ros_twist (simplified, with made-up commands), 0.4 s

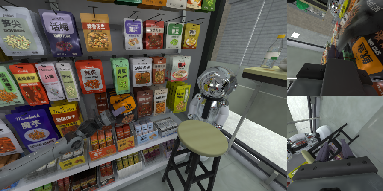R 485 -312 649, 63 -12 -77, -75 14 -64, 40. L 704 326 860, 74 -61 30, 67 71 -21, 6. Base. Head 20 26. Camera 246 31 1198, 85 31 -43, 34 -94 0

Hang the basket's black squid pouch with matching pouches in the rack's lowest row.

right_twist: {linear: {x: 0.000, y: 0.000, z: 0.000}, angular: {x: 0.00, y: 0.00, z: 0.00}}
right_gripper: {position: 0.040}
left_twist: {linear: {x: 0.013, y: 0.009, z: 0.006}, angular: {x: -0.15, y: 0.20, z: -0.19}}
left_gripper: {position: 0.006}
cmd_vel: {linear: {x: 0.000, y: 0.000}, angular: {z: 0.000}}
head: {pan: 0.00, tilt: 0.00}
